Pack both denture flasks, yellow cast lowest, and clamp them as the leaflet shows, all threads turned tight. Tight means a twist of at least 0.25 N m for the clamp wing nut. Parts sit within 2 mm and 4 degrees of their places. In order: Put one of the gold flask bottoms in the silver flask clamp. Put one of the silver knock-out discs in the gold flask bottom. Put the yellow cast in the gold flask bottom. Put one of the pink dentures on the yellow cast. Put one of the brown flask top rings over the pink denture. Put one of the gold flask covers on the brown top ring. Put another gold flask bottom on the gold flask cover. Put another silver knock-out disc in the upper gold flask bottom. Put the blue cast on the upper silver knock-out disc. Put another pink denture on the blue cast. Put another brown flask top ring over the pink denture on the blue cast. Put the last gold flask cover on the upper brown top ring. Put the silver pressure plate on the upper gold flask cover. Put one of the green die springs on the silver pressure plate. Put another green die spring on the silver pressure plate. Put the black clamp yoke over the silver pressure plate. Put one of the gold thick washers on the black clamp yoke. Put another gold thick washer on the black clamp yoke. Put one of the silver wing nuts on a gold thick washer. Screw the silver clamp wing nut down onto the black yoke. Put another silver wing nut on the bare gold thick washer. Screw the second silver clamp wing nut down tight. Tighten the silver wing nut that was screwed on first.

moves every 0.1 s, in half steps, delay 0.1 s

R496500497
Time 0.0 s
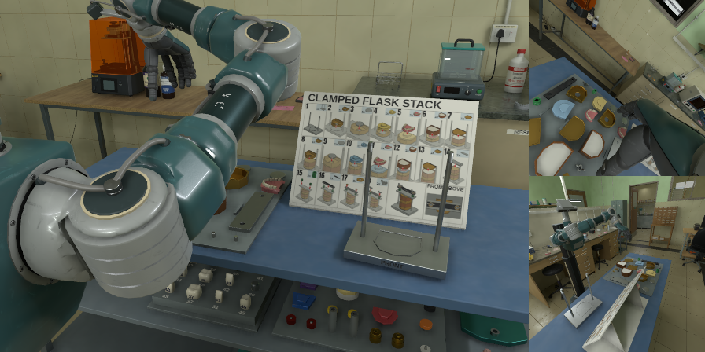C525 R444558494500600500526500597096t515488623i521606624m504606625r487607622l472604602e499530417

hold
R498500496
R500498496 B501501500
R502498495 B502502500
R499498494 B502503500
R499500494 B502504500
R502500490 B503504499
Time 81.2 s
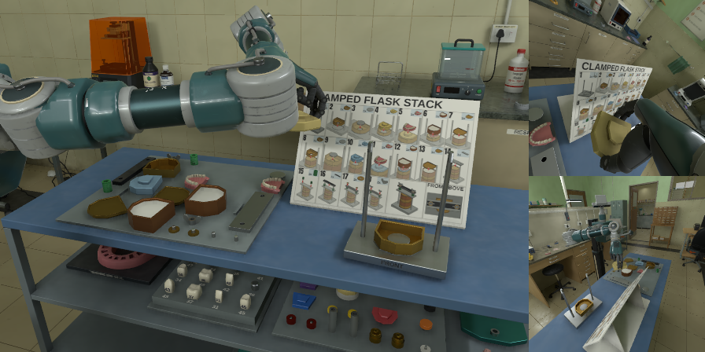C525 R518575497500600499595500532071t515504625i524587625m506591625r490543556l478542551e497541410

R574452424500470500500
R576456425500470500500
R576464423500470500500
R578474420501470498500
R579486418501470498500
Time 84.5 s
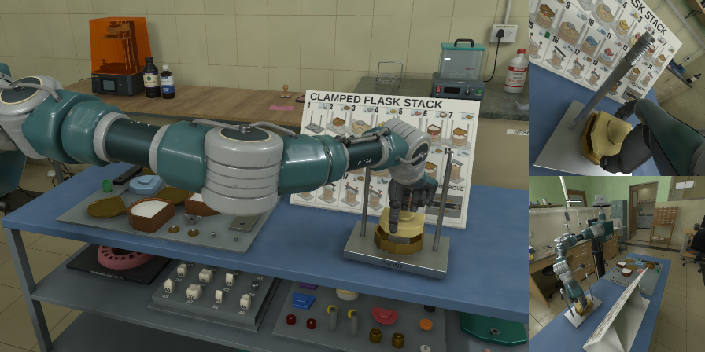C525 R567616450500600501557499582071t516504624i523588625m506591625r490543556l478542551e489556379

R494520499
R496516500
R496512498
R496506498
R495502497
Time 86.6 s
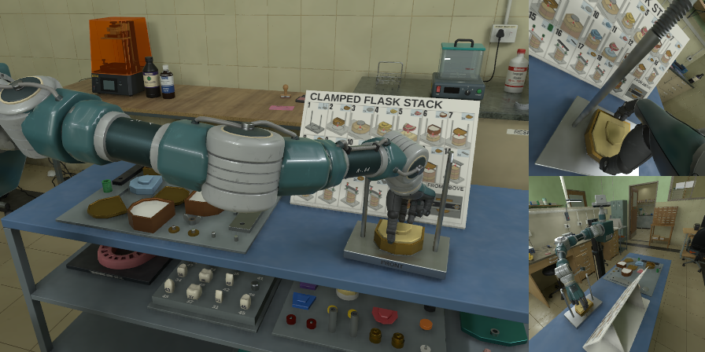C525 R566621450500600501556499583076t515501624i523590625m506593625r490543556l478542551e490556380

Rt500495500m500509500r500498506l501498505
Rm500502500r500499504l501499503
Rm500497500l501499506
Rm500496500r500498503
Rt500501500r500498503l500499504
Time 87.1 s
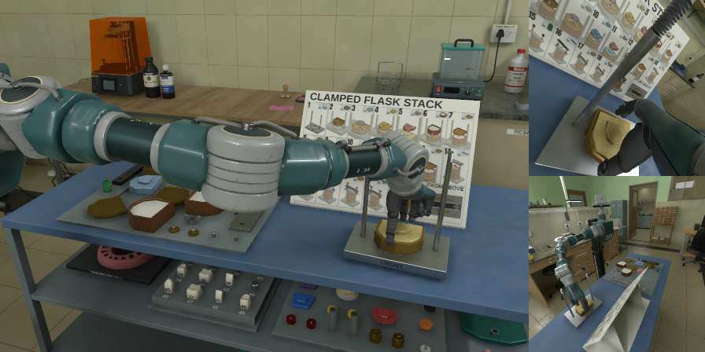C525 R566622450500600501557499582090t515495624i523598625m506601625r490541561l478540555e490556380

Rr500499503l500500502
R496494500r500500502
R496482500l501500501
R496470498r500501502
R496458498497500501500
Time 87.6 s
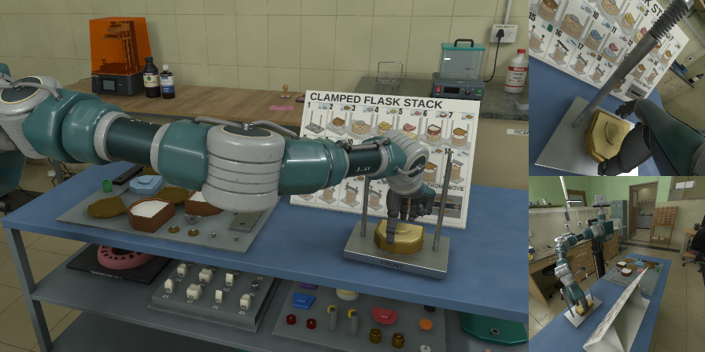C525 R566620450500600501557499582088t516496624i523598625m506599625r490539565l478539559e490556380

R496454500
R495466502
hold
hold
R496498498
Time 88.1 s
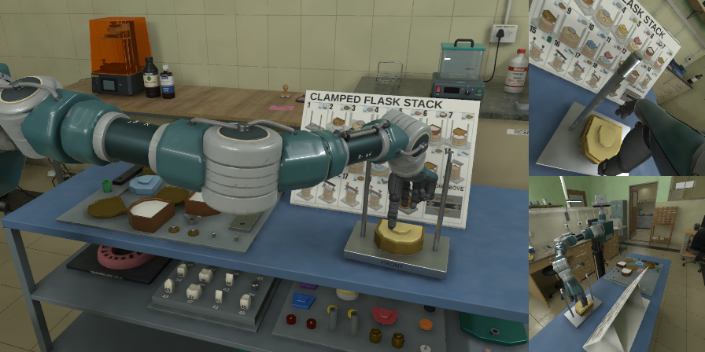C525 R566613450500600500557500583088t516496624i523598625m506599625r490540566l479539560e489556379

hold
R496480500t499506500i500495500m500495500
R496450500
R496416500i500495500m500495500
R496394500t500505500i500495500m500495500
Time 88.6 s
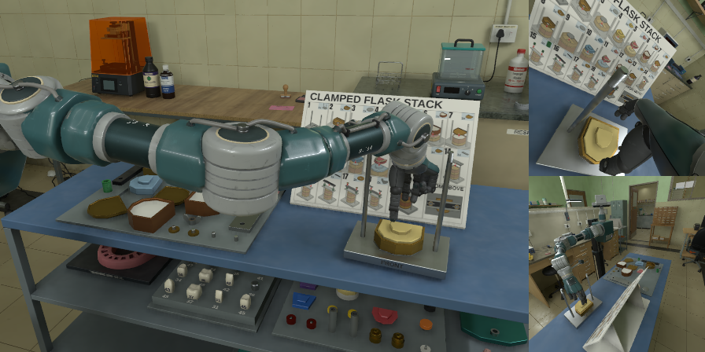C525 R566607450500600500557500582078t515501624i523594625m506595625r490540566l479539560e489556379

R496382500m500495500e507494517
R495378502t500505500i500498500m500498500e510494525
R494378504t501514500i500494500m500494500r500500498l500500498
R488382506500502500500t501500500i500499500m500499500r501500500l500499500
R468402520500508500500t500497500r500500501l500499500
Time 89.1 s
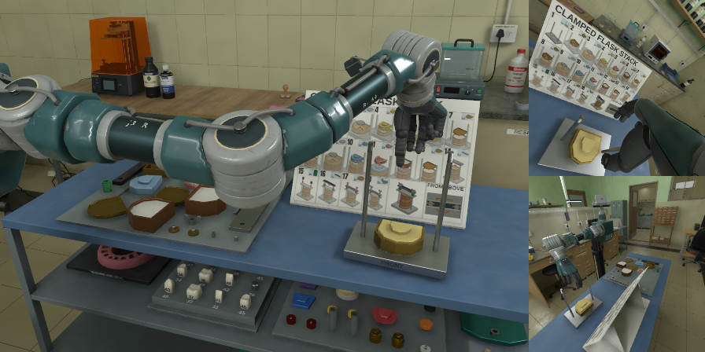C525 R566578450500600500557500582062t515511625i523587625m506588625r490540565l479539559e491554382

R436436541498518499500r500500501l500500501
R412470560498524499500
R402490566500528500500
R401498568499530502500
R401500568499530502500
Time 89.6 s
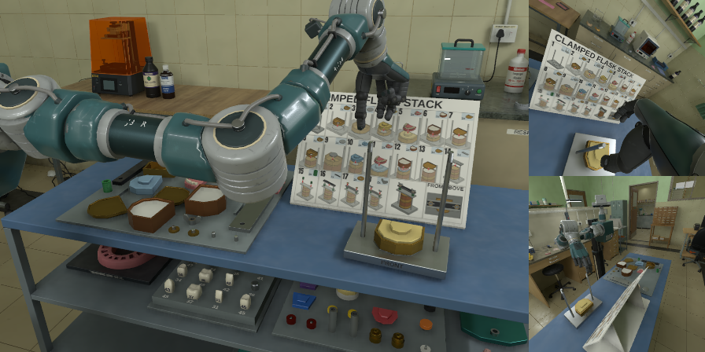C525 R548566463500600500570500571069t515505624i523588625m506589625r490540566l478539560e491553383

R402506571500530500500
R403514569500528500500
R405528565500528500500
R405538563500528500500
R408546562500528500500
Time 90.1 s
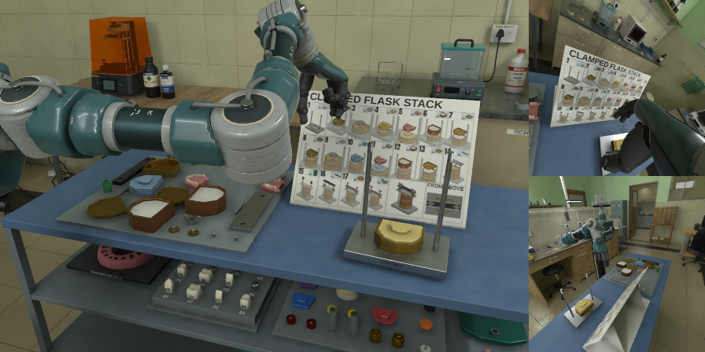C525 R525570480501600500586500551069t515505624i523588625m506589625r490540566l478539560e493549388

R411550562500526500500
R411552562500526500500e511474570
R412552560502526501500e509470579
R411550562502526501500
R412552560500526500500
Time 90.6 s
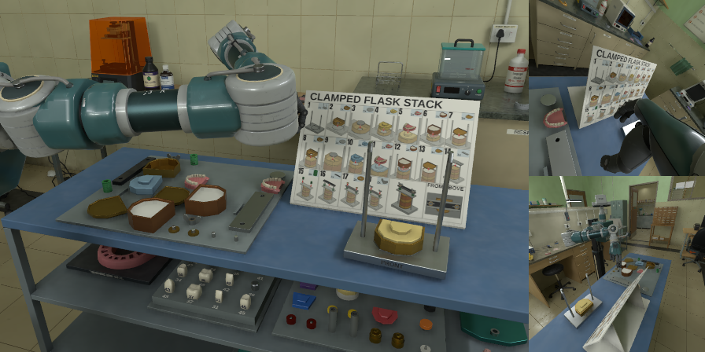C525 R503583496500600500595500530069t515505624i523588625m506589625r490540566l478539560e496543405

R411552562500526500500
R411552562500526500500
R409552561500526500500e478494620
R410552559500526500500e470498619
R410552559501526498500e458502620
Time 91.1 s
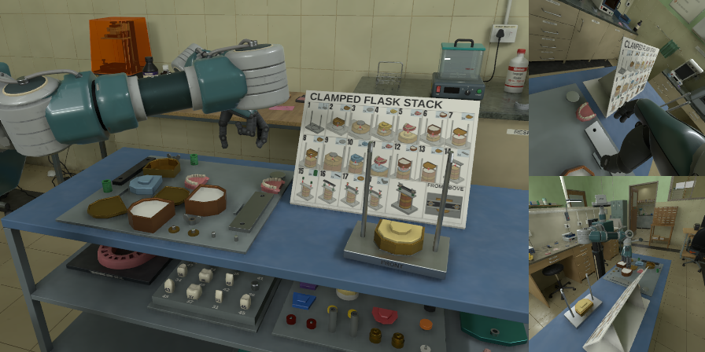C525 R481597512500600499600500508069t515505624i523588625m506589625r490540566l478539560e494539434

R412552560501526498500
R411550562502526501500
R411550562502526501500e436526607
R410554559502526501500e428514601
R412554558500526500500e419516596
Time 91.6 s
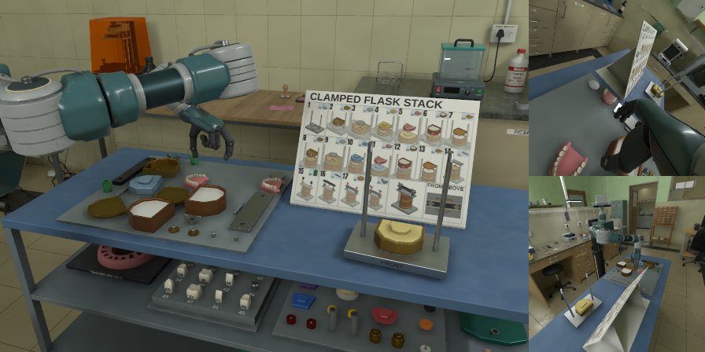C525 R459611527500600500599500485069t515505624i523588625m506589625r490540566l478539560e481543463

R428556548500520500500
R453560529502512501500
R480548510503506504500
R493524501
hold
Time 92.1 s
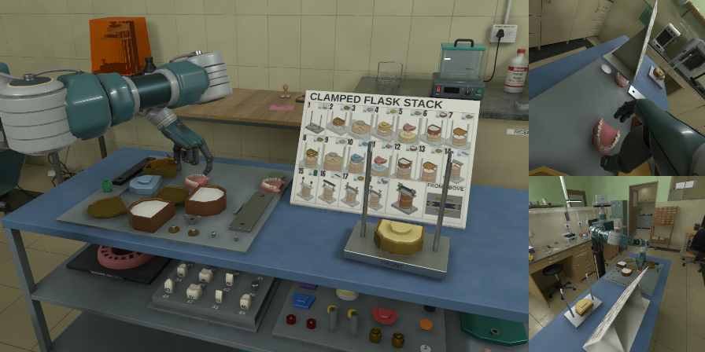C525 R447624536498600500596502472069t515505624i523588625m506589625r490540566l478539560e467550479

hold
hold
hold
hold
R503500499
hold
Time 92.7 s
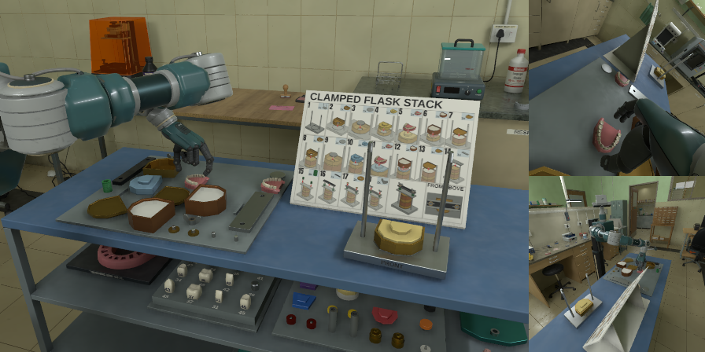C525 R447624536498600500596502473069t515505624i523588625m506589625r490540566l478539560e467550479

hold
hold
R496516498499496497500
R496532500499494497500
R496542500
R497536501
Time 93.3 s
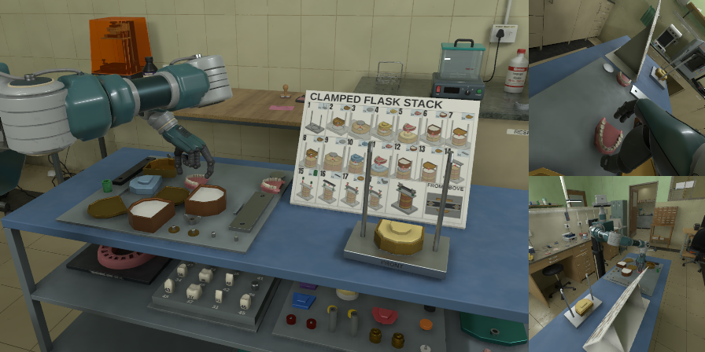C525 R447628536499600500597501475069t515505624i523588625m506589625r490540566l478539560e467552479

R497524496
hold
hold
R498500499501500498500
hold
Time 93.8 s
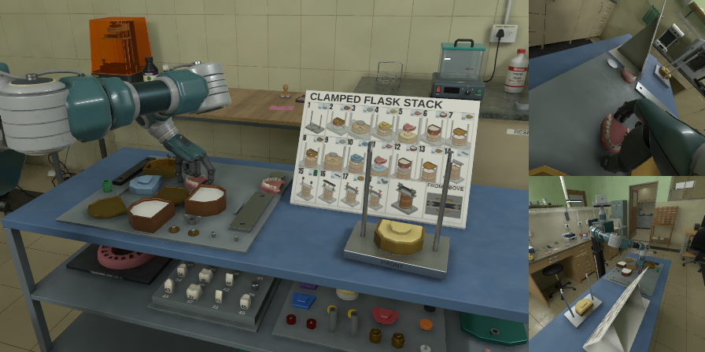C525 R447633536499600500597501475069t515505624i523588625m506589625r490540566l478539560e466555480

hold
R500498500t500505500i500495500m500495500
hold
Ri500495500m500495500
R498500499t500504500i500495500m500495500
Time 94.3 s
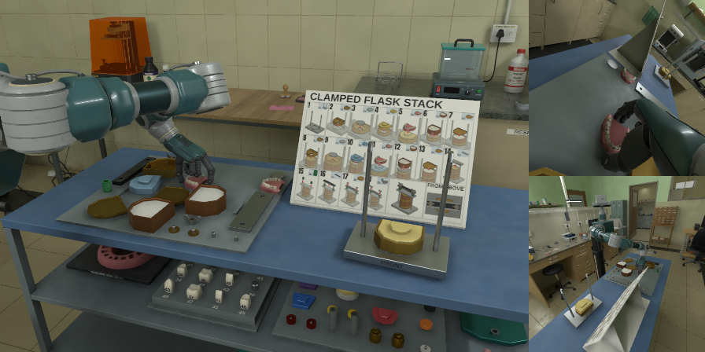C525 R447633537500600500597500475063t515508624i523585625m506586625r490540566l478539560e466555480

Rt500504500i500495500m500495500
Rt500504500i500495500m500495500
Rt500504500i500495500m500495500
Rt500499500i501500500m500495500
Rt500501500i500499500m501500500
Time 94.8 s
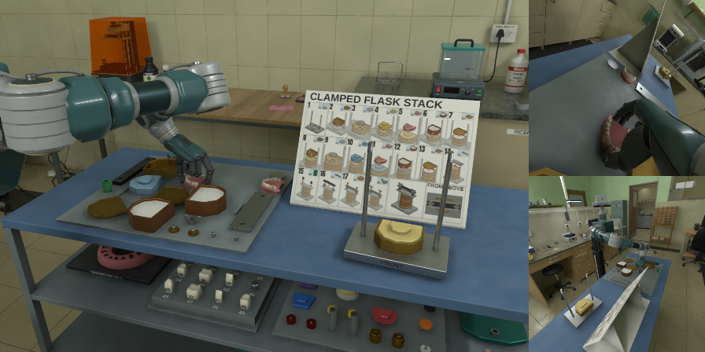C525 R447633537500600500597500475053t515510624i523579625m506579625r490540566l478539560e466555480

Rt500508500i500497500m500498500r500500499l500500499
Rt501516499i499493499m500496499r500500497l501500497
Rt501520498i499492499m500493498
Rt501518498i499492499m500492498r500500497
Rt501519497i499490499m500491498r500500497l501501497
hold
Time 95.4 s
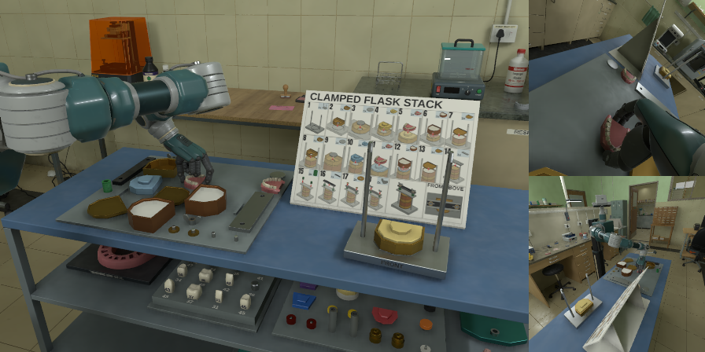C525 R447633537500600500597500475051t515512625i524578625m507578625r490540563l479539557e466555480

Rr500500497
Rm499491498r500500497l500500498
hold
Rt502518498r500501497l500500498
R498486499
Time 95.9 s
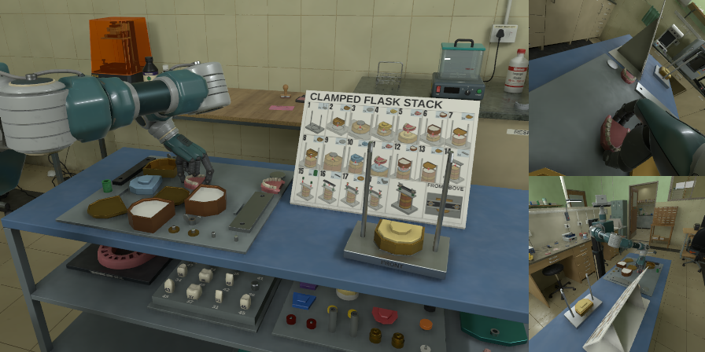C525 R447633537500600500597500475050t515513624i523577626m506578625r490540559l479540553e466555480

R498464499e503474499
R502434496500498500500r499501499l500501499
R510410489500496500500
R530408474498490499500
R556422458498482499500r500501499l500501499
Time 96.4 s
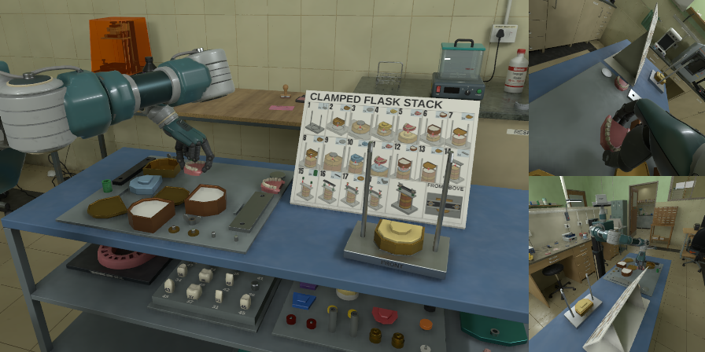C525 R449619535500600500597500477050t515512624i523577626m506577625r490541557l479541552e468548478

R575440445498474499500e571458416
R584448440500472500500e574462400
R583448438500472500500e565466396
R583448438500472500500
R580448439498472499500
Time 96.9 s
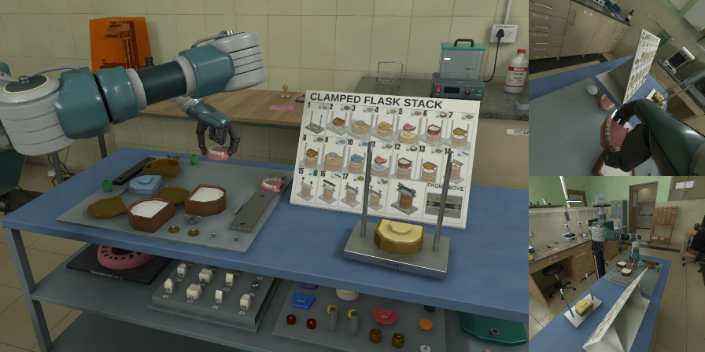C525 R468604521500600500600500499050t515512624i523577626m506577625r490542556l478542551e485538457

R583448438498472499500
R582448439500472500500
R583448438500472500500
R581448437500472500500
R581450437500472500500
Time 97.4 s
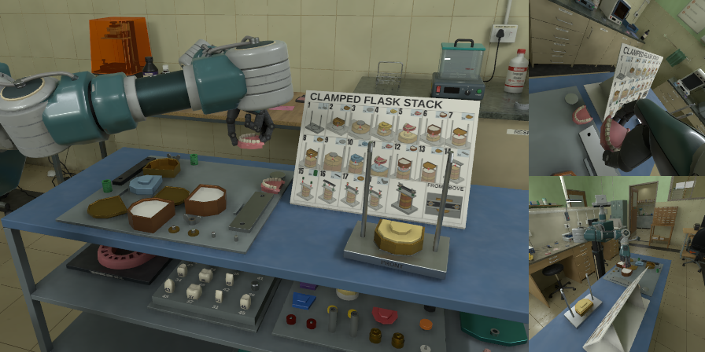C525 R490592506500600500597500524050t515512624i523577626m506577625r490542556l478542551e495537426

R582448439500472500500
R582448439500472500500t500519497r500501500
R582448439500472500500
R581450437500470500500
R581448437500470500500
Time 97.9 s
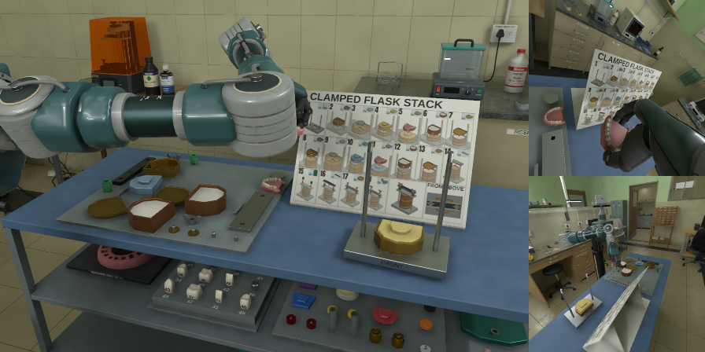C525 R511579491500600500588500547050t514513624i523577626m506578625r490543556l478542551e496545399

R581450437500470500500
R583454438500472500500
R586462437500470500500
R587470433501470498500e489522477
R590482432501468498500e493520483
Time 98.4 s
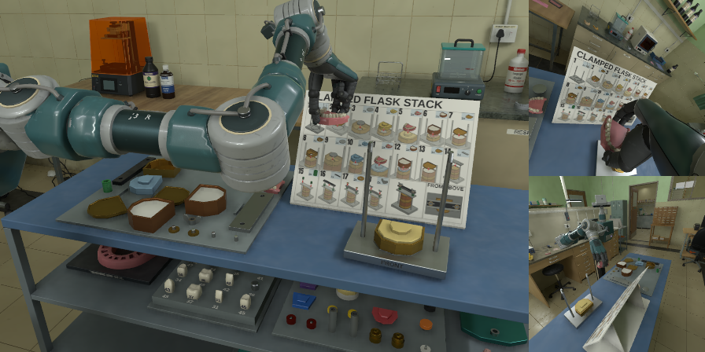C525 R533568475499600500573500568050t514513624i523577626m506578625r490543556l478542551e492551386

R590492432501468498500t502518497e497512492
R590498432498468499500
R588500431498468499500
R587502433501468498500
R574524442501472498500
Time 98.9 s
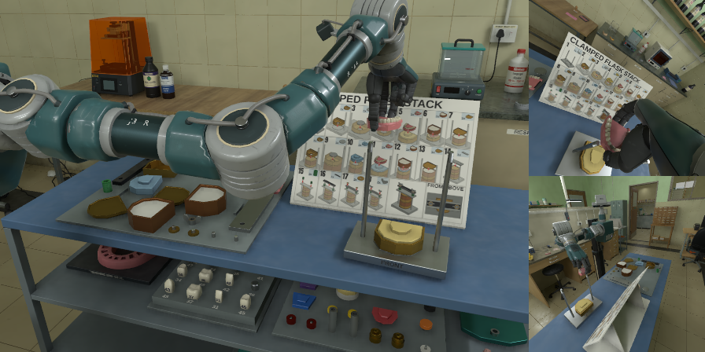C525 R556567458499600500552500585050t514512624i523577626m506577625r490543556l478542551e492553385

R550556460501480498500
R526584477501490498500
R508598488
R498602495e490522480
R495602497501500498500e495522487
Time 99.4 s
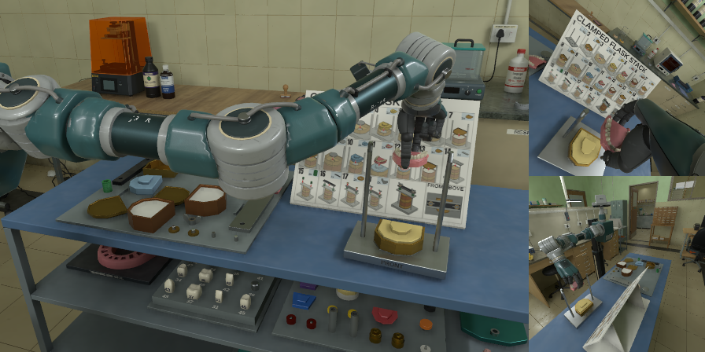C525 R566584451500600501542499591050t514512624i523577626m506577625r490543556l478542551e492553385

R496602500
R496602498
R496594498501500498500
R496578498t503519498
R496552498
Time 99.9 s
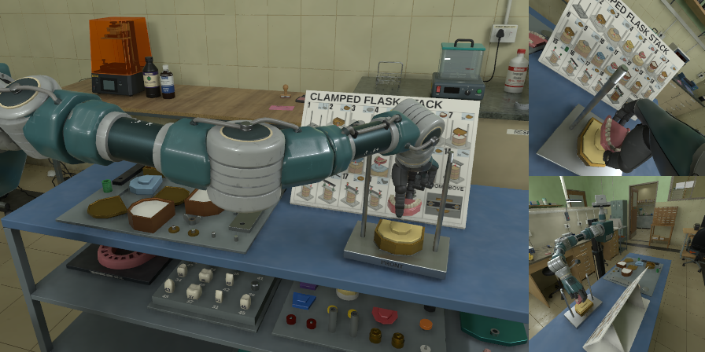C525 R566610451500600501542499591050t514512624i523577626m506577625r490543556l478542551e490556382

R496522498
hold
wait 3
R494498499
R491498500t500518497i500491498
hold
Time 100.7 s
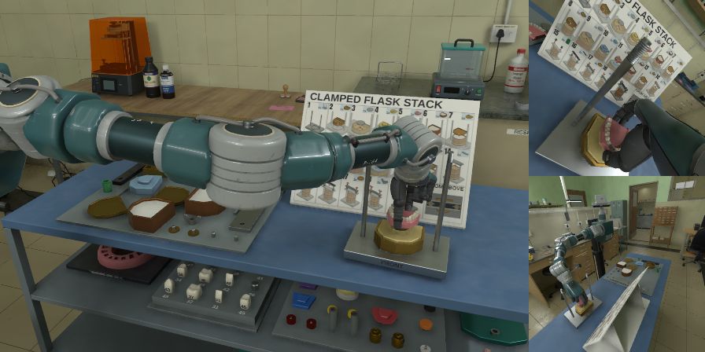C525 R566615451501600501542498591050t515512624i523577626m506577625r490543556l478542551e491556382

hold
R496496498
hold
R496498498
R494508499
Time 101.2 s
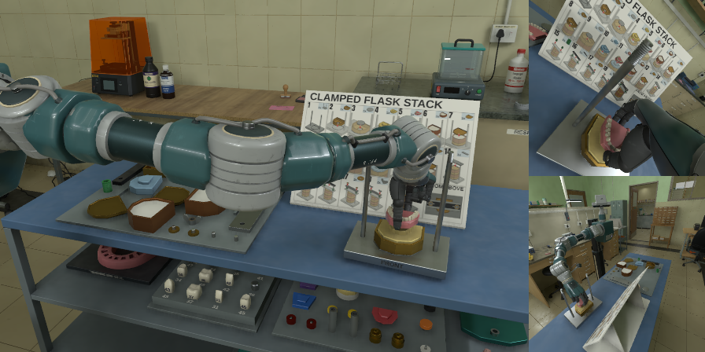C525 R566615451501600501542498591050t514512624i524577625m506577625r490543556l478542551e490556382

R494518499503498499500
R494520499
R496516500t502519498
R496512500
R496508500
